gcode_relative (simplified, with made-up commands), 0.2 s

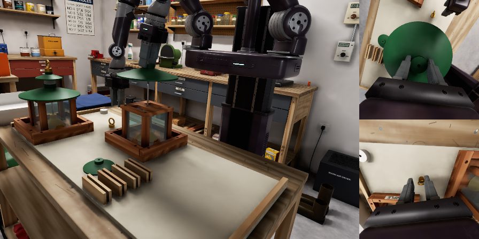R 355 -381 911, 0 0 -100, -22 98 0, 28. L 393 -147 1109, 5 -19 -98, -97 -25 0, 43. Base. Camera 936 459 1175, -73 -61 -31, -65 76 7

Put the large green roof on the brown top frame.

T2 G91 G1 X-0.7 Y-0.2 Z-4.7 A0.0 B0.0 C0.0 S32.7
